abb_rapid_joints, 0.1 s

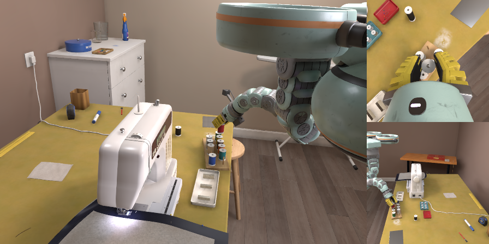R joints 21 2 29 34 -120 26 14, 617 -64 121, 65 9 -76, 14 -99 0, 25. Torso joints 585. Camera -242 750 639, 74 -54 -41, -57 -82 3
MoveAbsJ [21.0,1.7,28.5,34.4,-119.9,25.9,13.8], vmax, fine, tool0;
g_MoveTo 25.0;
Set_torso [585.3];

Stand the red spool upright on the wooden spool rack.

MoveAbsJ [10.8,2.6,28.7,31.6,-123.1,25.0,14.2], vmax, fine, tool0;
g_MoveTo 19.2;
